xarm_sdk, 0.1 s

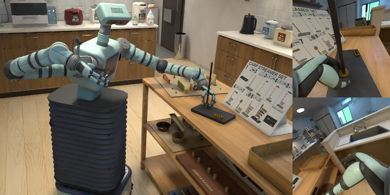R 296 -478 343, 72 57 -39, 53 -82 -21, 81, tips 13 -10 103, 18 89 104, 3 90 105. L 678 87 37, -7 -58 -81, -99 11 1, 19, tips 15 -24 104, 21 -55 105, 6 -56 104. Base. Camera 748 -1522 732, -24 89 -39, 96 27 3
right.set_servo_cartesian([296.0, -477.9, 342.6, -152.0, -63.5, 7.2])
right.set_gripper_position(850)
right.move_thumb(12.6, -10.3, 103.3)
right.move_index(17.8, 89.0, 104.3)
right.move_middle(3.4, 89.6, 105.3)
left.set_servo_cartesian([678.0, 86.5, 36.8, 179.1, -35.6, -95.8])
left.set_gripper_position(200)
left.move_thumb(14.7, -23.8, 104.0)
left.move_index(20.7, -55.1, 105.2)
left.move_middle(5.9, -55.6, 104.3)
base.move(0.0, 0.0, 0.0)

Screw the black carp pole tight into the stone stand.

right.set_servo_cartesian([296.0, -478.9, 342.3, -151.9, -63.4, 7.1])
left.set_servo_cartesian([681.2, 87.0, 38.3, 179.2, -36.2, -116.4])
left.set_gripper_position(43)
left.move_thumb(14.1, -38.9, 99.2)
left.move_index(19.1, -46.4, 102.8)
left.move_middle(5.4, -47.9, 101.9)
